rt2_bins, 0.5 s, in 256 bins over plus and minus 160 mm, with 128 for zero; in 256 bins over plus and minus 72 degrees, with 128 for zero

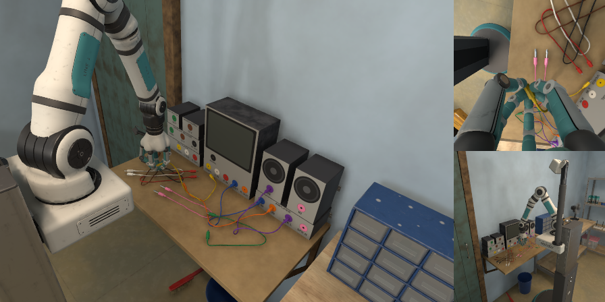R 409 155 175, 0 0 -100, 74 -67 0, 17, tips 0 -21 146, 12 -2 146, 10 11 145, -9 10 144, -11 -2 145. Base. Camera -96 -623 853, 63 55 -55, 69 -72 7

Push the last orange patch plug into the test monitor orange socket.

0 141 184 159 128 128 90 252 128 128 128 127 127 128 127 129 128 128 129 128 128 128 128 128 128 128
